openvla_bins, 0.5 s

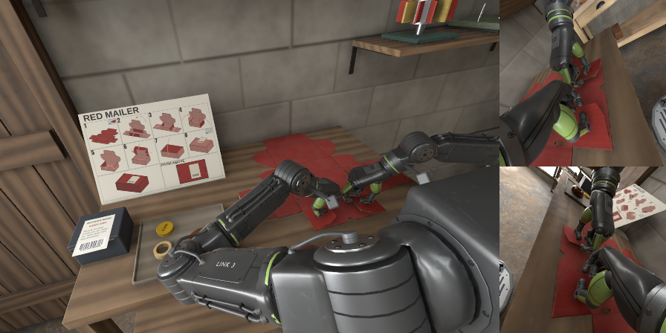R 315 108 732, -5 81 58, -99 -10 5, 5, tips 18 33 105, 18 62 109, 6 44 73, -10 41 63, -21 39 57. L 225 129 714, 18 77 61, -80 48 -37, 4, tips 18 -34 104, 18 -62 109, 6 -43 72, -10 -40 66, -21 -39 59. Base. Camera 1379, -8 -81 -57

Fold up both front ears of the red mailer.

146 81 115 128 128 128 49 128 125 128 127 133 127 128 128 128 128 128 130 128 128 130 97 92 108 128 128 128 52 127 132 128 127 122 127 128 128 130 128 128 128 128 128 128 128 128 128
